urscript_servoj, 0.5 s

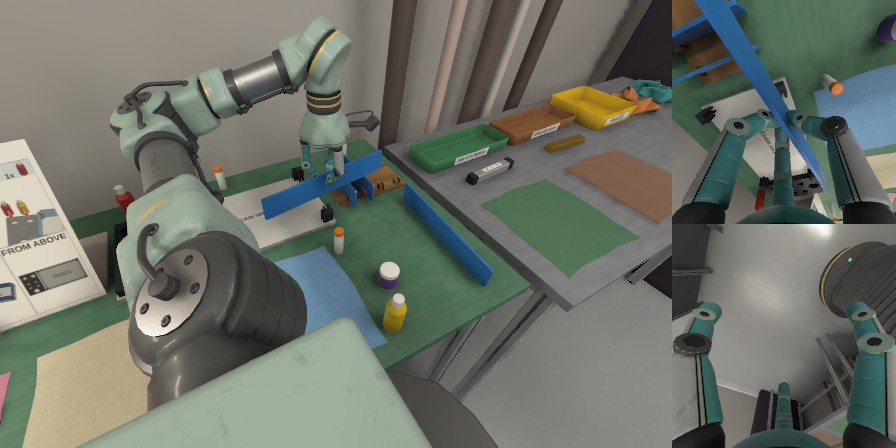R joints 107 7 70 109 24 125 -76, 264 -536 250, 0 0 -100, 0 100 0, 142, tips 0 -82 147, 71 41 147, -71 41 147. L joints 116 98 -99 112 -137 135 -116, 290 545 140, 0 0 -100, 17 -99 0, 0, tips 0 10 146, 6 -5 144, -4 -5 145. Torso joints 339. Base. Head 62 45. Camera 62 73 526, 33 62 -71, 88 -47 0
servoj([1.8648, 0.1304, 1.2226, 1.9088, 0.4222, 2.1827, -1.3209]) # right
rq_move(0) # right
set_thumb([0.000, -0.082, 0.147]) # right
set_index([0.071, 0.041, 0.147]) # right
set_middle([-0.071, 0.041, 0.147]) # right
servoj([2.0200, 1.7155, -1.7337, 1.9569, -2.3997, 2.3549, -2.0268]) # left
rq_move(255) # left
set_thumb([0.000, 0.010, 0.146]) # left
set_index([0.006, -0.005, 0.144]) # left
set_middle([-0.004, -0.005, 0.145]) # left
set_torso([0.339])
set_base([0.000, 0.000, 0.0000])
set_head([1.0811, 0.7838])

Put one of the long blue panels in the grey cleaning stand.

servoj([1.8620, 0.1309, 1.2239, 1.9093, 0.4251, 2.1827, -1.3210]) # right
servoj([1.9907, 1.7621, -1.7026, 1.9191, -2.4364, 2.3606, -2.3069]) # left
rq_move(195) # left
set_thumb([0.000, -0.018, 0.127]) # left
set_index([-0.023, 0.014, 0.117]) # left
set_middle([0.026, 0.015, 0.115]) # left
set_torso([0.340])
set_base([0.000, 0.000, 0.0003])
